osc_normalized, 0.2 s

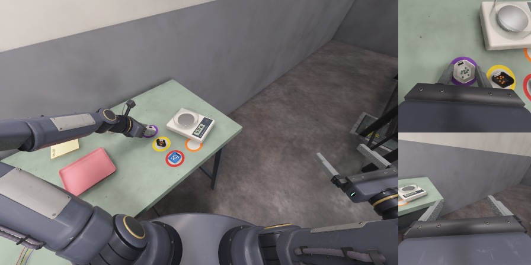R 291 -383 202, 98 15 -15, 18 -97 16, 110. L 510 258 19, 50 -38 -78, -59 -81 1, 52. Camera 47 3 578, 63 2 -78, 4 -100 0

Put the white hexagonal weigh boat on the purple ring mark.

[0.000, 0.000, 0.000, 0.000, 0.000, 0.000, -1.00, 0.008, 0.000, -0.006, 0.000, 0.000, 0.000, 0.07]
